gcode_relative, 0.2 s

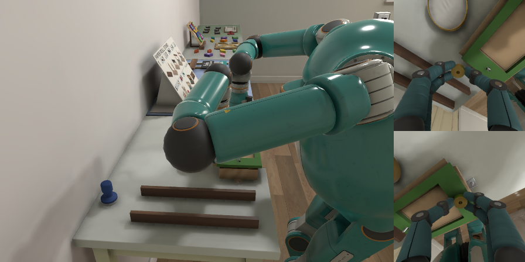R 331 -97 72, 1 0 -100, -29 -96 0, 15, tips 0 -17 145, 12 16 146, -12 16 146. L 350 112 94, 0 0 -100, -69 -73 0, 15, tips 0 16 144, 12 -15 146, -12 -18 146. Base. Camera 173 803 563, 29 -83 -48, -95 -31 -3

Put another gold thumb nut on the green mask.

T1 G91 G1 X0.0 Y0.0 Z0.0 A0.0 B0.0 C0.0 S0.3
T2 G91 G1 X-40.6 Y-15.3 Z4.0 A-0.2 B0.3 C4.2 S0.7
